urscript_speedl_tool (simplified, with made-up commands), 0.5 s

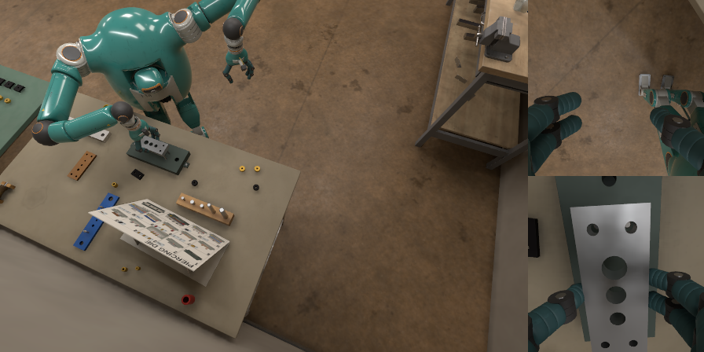R -524 1027 609, 3 100 1, 39 -2 92, 50, tips 0 -34 145, 12 33 147, -12 33 147. L -129 911 869, 0 100 -1, -92 -1 -38, 61, tips 0 40 145, 12 -39 146, -12 -39 146. Base. Camera 1983, -2 92 40, 100 2 0

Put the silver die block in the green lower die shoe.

right: speedl(in_tool([0.002, -0.001, 0.024, 0.00, 0.00, 0.00]), a=5)
right: rq_move(185)
right: set_thumb([0.000, 0.000, 0.000])
right: set_index([0.000, 0.000, 0.000])
right: set_middle([0.000, 0.000, 0.000])
left: speedl(in_tool([0.000, 0.000, 0.000, 0.00, 0.00, 0.00]), a=5)
left: rq_move(130)
left: set_thumb([0.000, 0.000, 0.000])
left: set_index([0.000, 0.000, 0.000])
left: set_middle([0.000, 0.000, 0.000])
set_base([0.000, 0.000, 0.000])
